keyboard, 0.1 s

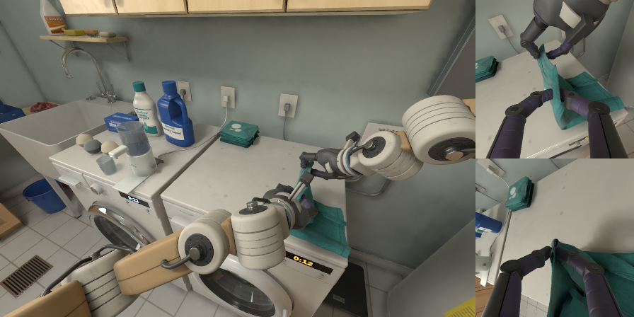R 200 342 428, -23 67 71, 78 56 -28, 0, tips 0 -10 145, 0 6 144. L 147 342 322, 51 45 73, 74 20 -64, 0, tips 0 10 144, 0 -6 144. Base. Head -3 36. Camera 491, 0 58 81, 100 0 0

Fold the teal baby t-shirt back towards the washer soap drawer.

R> a8 w4 k1 l1 L> a9 f1 w4 k2 q1 l2
